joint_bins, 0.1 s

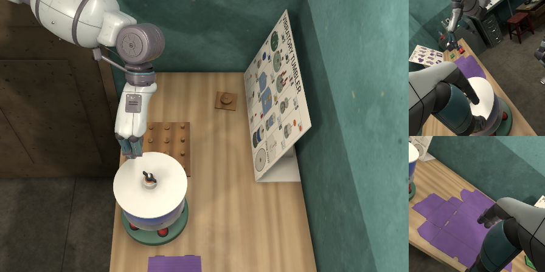R joints 54 42 -37 137 30 -104 55, 563 -148 207, 0 -1 -100, 100 0 0, 119, tips 21 -14 152, 30 130 154, 6 130 154. L joints 115 62 -100 95 127 -69 -73, 662 290 244, 0 0 -100, 13 99 0, 15, tips 21 -33 153, 23 -82 155, 8 -54 93. Torso joints 496. Base. Camera 756 -258 1098, 7 55 -83, 100 -8 3

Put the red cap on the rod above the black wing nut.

128 128 128 128 128 128 128 255 128 128 128 128 128 128 128 128 128 127 134 128 133 124 137 139 19 127 133 130 126 122 130 128 128 130 128 128 128 128
